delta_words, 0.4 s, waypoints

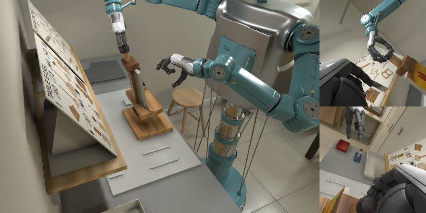R -126 435 992, 18 98 8, 9 6 -99, 42, tips 16 18 125, 22 75 126, 4 75 125. L 48 457 802, -50 82 29, 71 57 -41, 48, tips 15 -4 124, 15 -89 125, 6 -44 74. Camera 895, 3 60 80, 100 -5 0

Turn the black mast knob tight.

R right 1 down 1 tipnear 4 ccw 18 tipright 1 open 1t500500500i500500500m500500500 L near 1 tipaway 0 close 1t500500500i501500500m500500501
